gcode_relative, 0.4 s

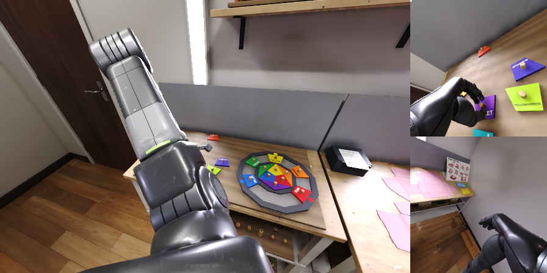R 313 -386 552, 0 0 -100, 100 0 0, 96, tips 15 -12 123, 21 106 124, 4 106 125, -13 107 122, -28 104 102. L 44 618 45, 0 0 -100, -24 -97 0, 17, tips 15 -31 124, 24 -63 126, 6 -63 125, -10 -41 66, -21 -39 59. Base. Head 79 36. Camera 31 87 582, 12 80 -59, 98 -19 -5

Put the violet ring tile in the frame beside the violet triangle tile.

T1 G91 G1 X0.1 Y0.5 Z0.1
T2 G91 G1 X0.2 Y-0.1 Z-3.9 A0.0 B0.0 C0.0 S2.7
T2 M100 (thumb) 0.2 -5.8 0.0
T2 M100 (index) 0.1 7.5 0.1
T2 M100 (middle) 0.0 5.1 0.1
